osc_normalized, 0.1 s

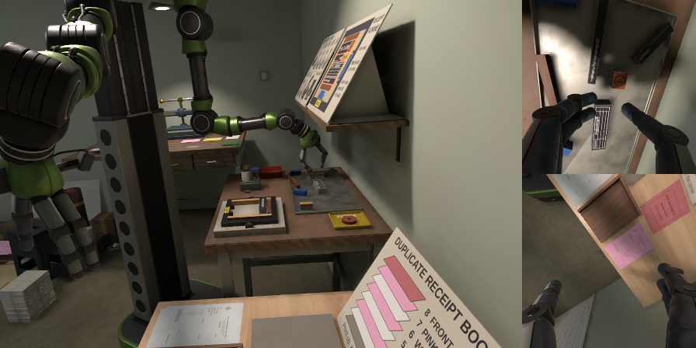R 529 -682 253, 0 0 -100, 100 0 0, 126, tips 0 -75 146, 12 74 147, -12 74 147. L 494 396 79, 18 8 -98, 83 52 19, 33, tips 0 26 145, 12 -25 147, -12 -25 147. Base. Camera 1013 -891 473, -50 82 -29, 86 50 -7

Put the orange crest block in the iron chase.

[0.000, 0.000, 0.000, 0.000, 0.000, 0.000, -1.00, 0.000, 0.000, 0.000, 0.000, 0.000, 0.000, 0.000, 0.000, 0.000, 0.011, 0.041, -0.049, -0.003, 0.025, 0.020, 0.48, 0.000, 0.000, 0.000, 0.000, 0.000, 0.000, 0.000, 0.000, 0.000, 0.000, 0.000, 0.000]
